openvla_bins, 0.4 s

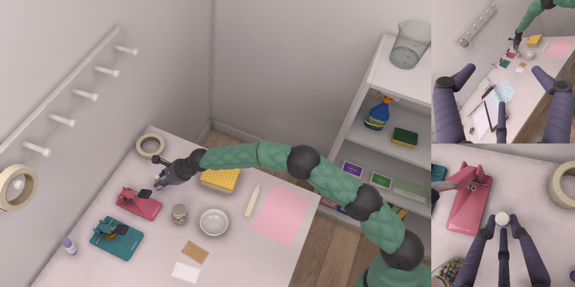R -202 141 1495, -63 36 69, -22 -93 28, 28. L 197 428 756, -54 -48 69, 84 -32 44, 102. Camera 1353, 3 -58 -81

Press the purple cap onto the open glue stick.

181 142 109 128 129 130 46 128 128 128 128 128 128 255
